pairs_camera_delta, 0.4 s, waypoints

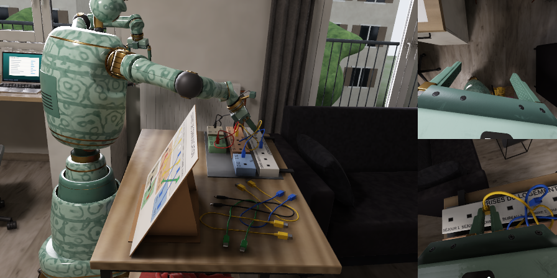R 195 -43 1546, 62 72 31, 4 36 -93, 14. L -396 -460 2090, -1 81 58, 97 14 -19, 110. Base. Camera 582, 6 -93 -36

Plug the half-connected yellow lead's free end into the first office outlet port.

R: position x=+1 y=+5 z=+3 rotation rx=+0.2 ry=+2.6 rz=-5.8 grip=-14 | L: position x=+0 y=+0 z=+0 | base forward=+0 left=+0 turn_left=+0.0
